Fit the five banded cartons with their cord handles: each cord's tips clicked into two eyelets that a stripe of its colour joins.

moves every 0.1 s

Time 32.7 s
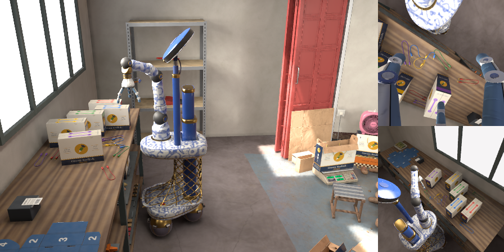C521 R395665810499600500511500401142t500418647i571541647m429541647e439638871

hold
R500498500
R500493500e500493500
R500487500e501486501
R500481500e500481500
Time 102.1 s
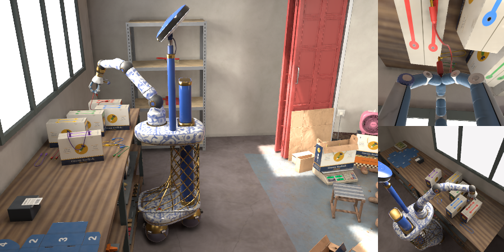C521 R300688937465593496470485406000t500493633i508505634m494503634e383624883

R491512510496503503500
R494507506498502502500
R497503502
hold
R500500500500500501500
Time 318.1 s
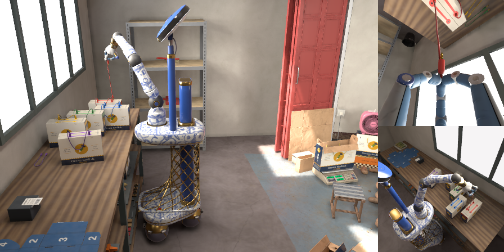C521 R330620950451576542414465462000t500492633i507506633m494504632e402608862

R478527501497501501500
R478529500496501501500
R480532502496501499500i496496497
R480535504496502499500e480512503
R481540506496502498500e478514504
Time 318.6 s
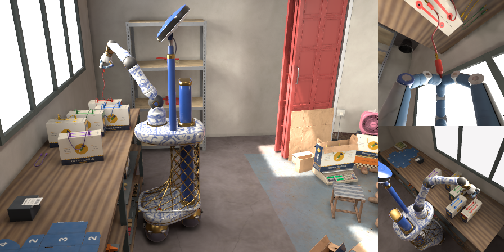C521 R317640951452580537413463468000t500492633i507505633m494504632e393612864

R483542508496502497500e479514507
R485543511496502497500e479515510
R486545514496502497500e479518512
R485544516497503497500t500504497i495496496m503498498e479520513
R484543517499503498500t500505497e479521514
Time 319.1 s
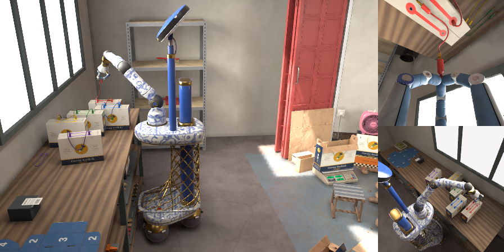C521 R309665958459585533409466474000t500492633i507505633m494504632e381622870

R484542515500502498500i494495495m504497497e481522512
R484539512501501497500t500506496i493495494m505497496e482522510
R484536506501500497500i492494494e484520506
R485533500501498496500i493495495e486518502
R487527494501497496500t500504497i495496496m502498498
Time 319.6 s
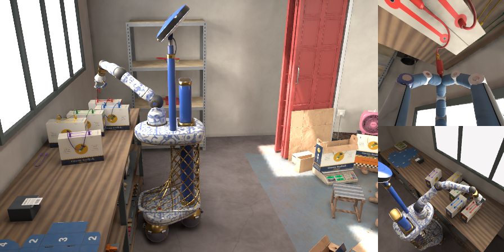C521 R301686962464587534408473474000t500492633i507506633m494504631e371634875

R489521492501498497500t500503498i496496497m502499499
R493514493501498498500
R496508496501498498500
R499503498
hold
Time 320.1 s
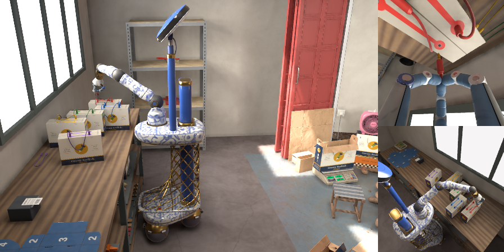C521 R298691960466588534407476471000t500492633i507506633m494504632e369637874

hold
hold
hold
hold
hold
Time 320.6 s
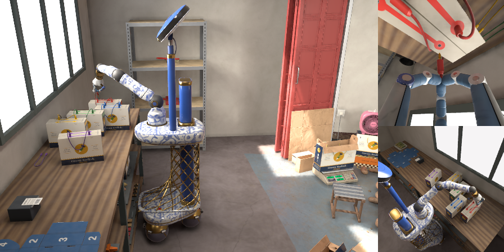C521 R298691960466588534407476471000t500492633i507506633m494504632e369637874

hold
hold
hold
hold
hold
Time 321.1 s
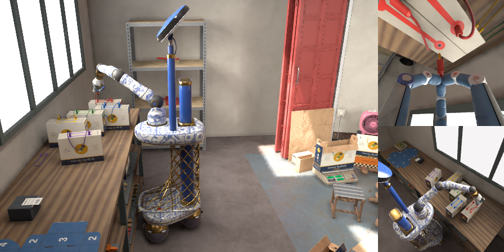C521 R298691960466588534407476471000t500492633i507506633m494504632e369637874

hold
hold
hold
hold
hold
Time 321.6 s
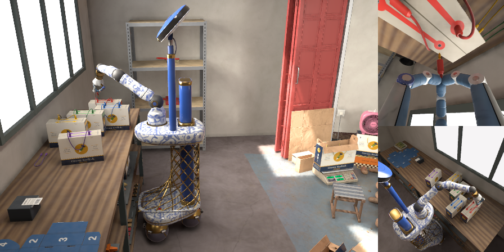C521 R298691960466588534407476471000t500492633i507506633m494504632e369637874

hold
hold
hold
hold
hold
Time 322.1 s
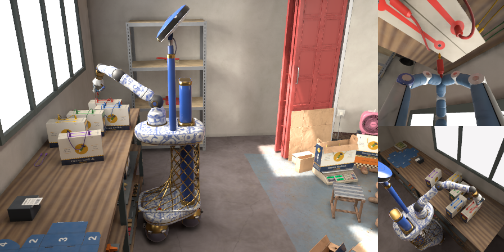C521 R298691960466588534407476471000t500492633i507506633m494504632e369637874

hold
hold
R500503500
R500507500
R500511500
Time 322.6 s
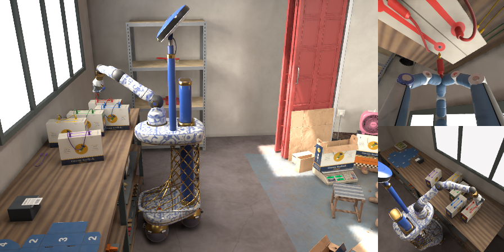C521 R298693960466588534407476471000t500492633i507506633m494504632e368637873

R499514500
R498513501
R498510502
R498506503
R498504503
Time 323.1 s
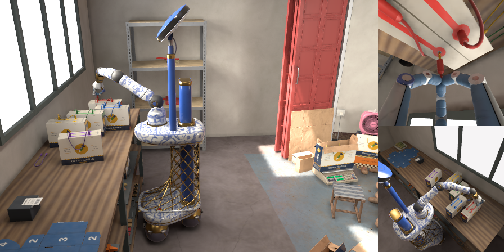C521 R297699961466588534407476471000t500492633i507506633m494504632e367639874

R498504503
hold
R501501499
R503500497
R505500496
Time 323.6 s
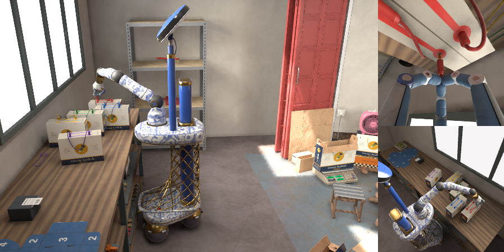C521 R297700960466588534408476471000t500492633i507506633m494504632e367640874

R507501496
R506501496
R504500496
hold
R501500500
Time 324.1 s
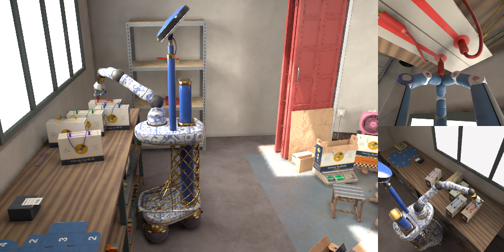C521 R299700959466588534408476471000t500492633i507506633m494504632e368637872

hold
hold
R500503500t500504497i495496496m503498498
R500506500t500506496i492494494m506496496
R500509500t500507495i491494493m507496495
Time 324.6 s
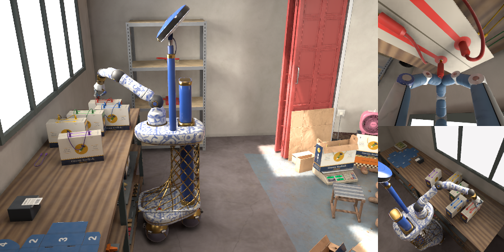C521 R300702959466588534407476471000t500492633i507506633m495503631e368637872

R500511500e496506498
R500513500t500508494i490493492m507496494
R499515500t500509494i489492491m508495493
R500513500t500510493i487491489m510494491
R500512500t500510493i486490489m512493490
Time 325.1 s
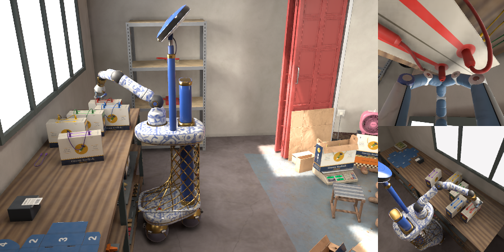C521 R300706959466588535408476471000t500494631i507506632m495504631e367639871

R499509500t500511492i484489487m513492488
R499509499t500512491i483488485m515491487
hold
hold
R500504500t500510492i485489487m513492488
R500500500500501500500t500502497i494494494m504497495
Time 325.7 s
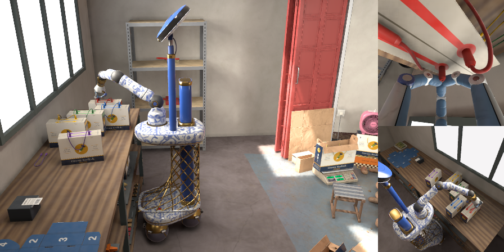C521 R300706959466588534407476471000t500494631i507506632m495503631e367639872

Rt500492500i505500499m493503500
R499502500t500488502i509503501m490506502
R499501501t500488503i510503502m488507503
R500497500t500491502i510503503m493504502
R500489500t500498501i505502502
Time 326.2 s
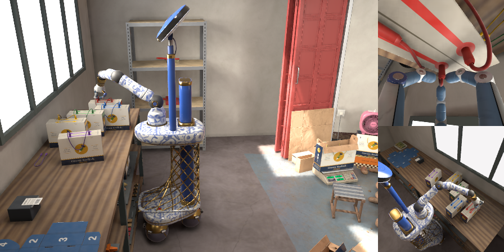C521 R300705959466588535407476471022t500480633i517509633m484509632e367639871

R500483500t500501499i500501500
R502477500500498499500t500502500i498500500
R504473500499496498500
R508476500498494497500i499499500
R512482499498490495500
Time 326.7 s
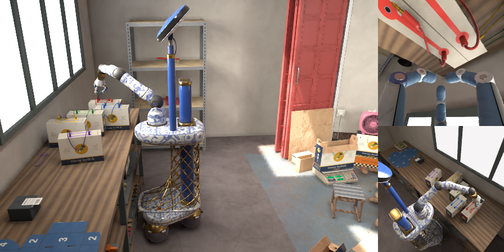C521 R302693959467589531409479465021t500482633i516509633m484509632e370635873

R516486498497486493500m501500500
R520490498495483491500e507496516
R522499498494481491500e506498515
R521508497494481493500
R517514497495484495500
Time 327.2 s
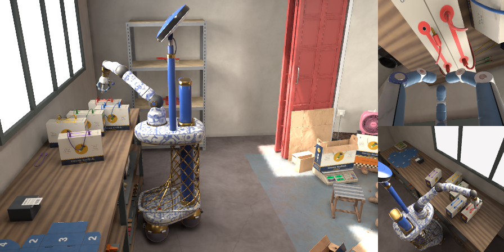C521 R312691957473595514421486441020t500482633i516509633m485509632e375632880

R513515499497488496500
R508514499498492497500
R505511499498496498500
R502506500
hold
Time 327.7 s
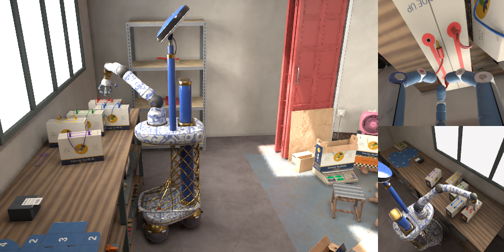C521 R316698956476597507429487431020t500482633i516509633m485509632e375632883

hold
hold
R501504500
R501510499
R501517498
R501523497
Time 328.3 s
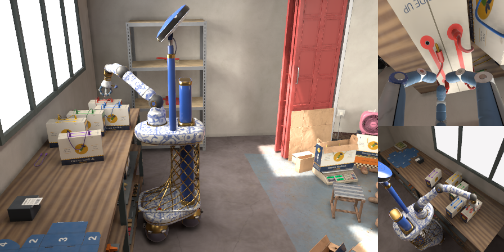C521 R317702956476597507429487431020t500482633i516509633m485509632e374633883

R500521498
R500516499
R501510500
R500506499
hold
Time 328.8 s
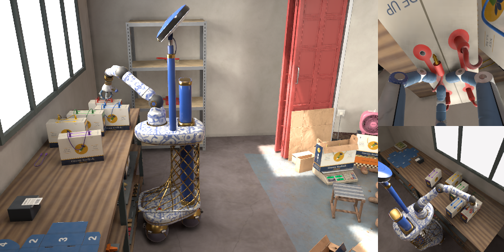C521 R317710956476597507429487431020t500482633i516509633m485509632e373634882

hold
hold
Rt500505500i495497500m504497500
R500502498500501500500
hold
Rt500504500i496498500m504498500
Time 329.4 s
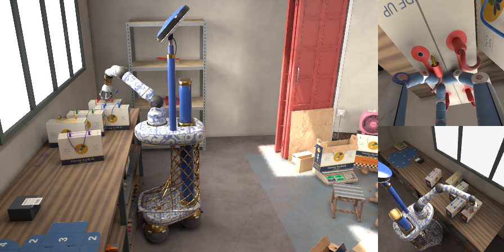C521 R317710955476597507428488432011t500487632i511506632m488507632e373634882

Rt500504500i496498500m504498500
Ri496498500m504498500
Rt500504500i496497500m504497500
Rt500504500i496497500m504497500
Rt500505500i498498500m504497500
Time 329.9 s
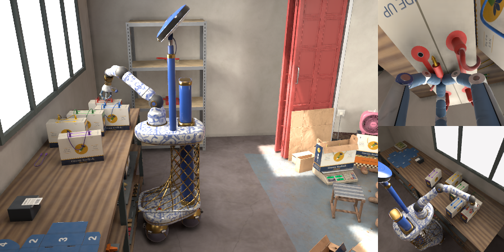C521 R317710955476597507428488432003t500491633i508506633m493504633e373634882

Rt500500499i500499499m505497499
Rt500500499m506497499
Rt500503498i496497497m504498497
R500498500t500506497i493496496m506497495e498502498
R500494500t500508496i491494494m508496493
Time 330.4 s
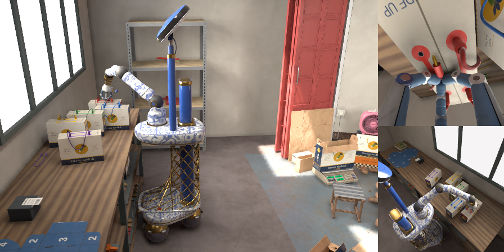C521 R317710955476597507428487432001t500491633i508506633m494504634e373634881

R500492500m507495493
R501491500t500505497i495496496m505496495
R500486500t500504498m504497496
R500481500
R500479500i496496497
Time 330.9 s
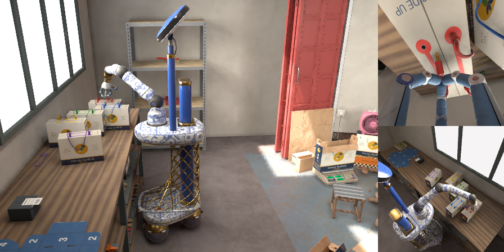C521 R317703955476597507428488432001t500491633i508506634m494504634e374632881

R500480500
R500485500
R500490500
R500495500
hold
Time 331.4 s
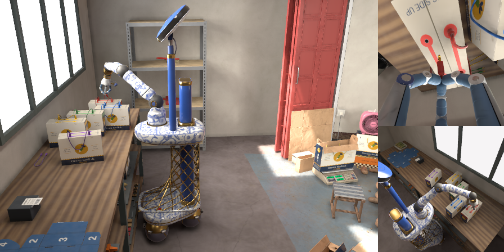C521 R317696955476597507428488432001t500491633i508506634m494504634e376631882

hold
hold
R502498501501502500500
R504496503501505501500
R508494505502509502500
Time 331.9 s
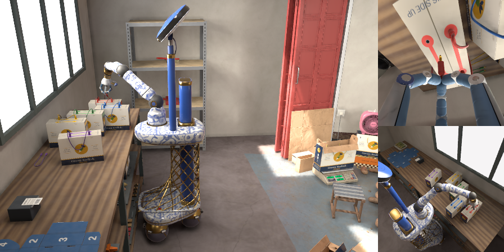C521 R318695955476597509426488434001t500491633i508506634m494504634e376630881

R511493507502513503500
R514493508503517504500e504492486
R516494510503519505500e504492484
R514496509503517505500i495496496
R512497508503514505500t500505497m505496495
